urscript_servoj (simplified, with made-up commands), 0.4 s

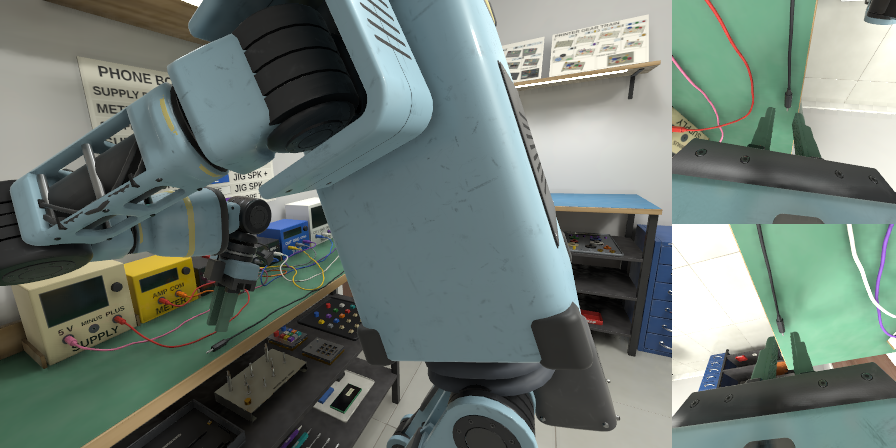R joints 108 76 -122 124 -126 84 -35, 336 -461 856, 2 -42 -91, 100 3 0, 20. L joints 84 31 -97 122 59 -110 172, 335 174 851, 8 41 -91, -98 20 0, 26. Torso joints 467. Base. Camera -158 490 1143, 54 -81 -22, -84 -55 -6
right: servoj([1.8886, 1.3328, -2.1311, 2.1622, -2.1909, 1.4603, -0.6076])
right: rq_move(209)
left: servoj([1.4696, 0.5324, -1.6938, 2.1368, 1.0226, -1.9183, 3.0088])
left: rq_move(195)
set_torso([0.467])
set_base([0.000, 0.000, 0.0000])

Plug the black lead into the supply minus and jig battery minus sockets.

right: servoj([1.8749, 1.3403, -2.1392, 2.1363, -2.1930, 1.4392, -0.6090])
left: servoj([1.4032, 0.5318, -1.6364, 2.1286, 0.9931, -1.9622, 3.0078])
set_base([0.000, 0.000, -0.0001])
